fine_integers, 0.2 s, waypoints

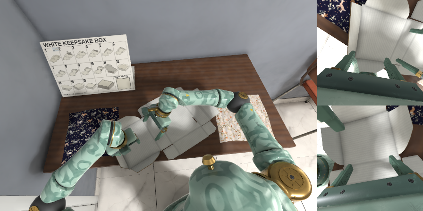R 545 7 50, -5 49 -87, 100 9 -1, 104. L 495 135 100, 2 -10 -99, 8 -99 10, 83. Base. Camera 270 90 764, 45 -21 -87, -46 -89 -2
54504,693,4977,-18376,-19997,-4745,10374,49480,13472,10040,30358,1166,205,8286,0,0,0

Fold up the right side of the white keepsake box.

55911,-2065,5645,-18770,-20327,-3983,10373,50684,10804,9778,30706,1174,229,8786,-9,2,6
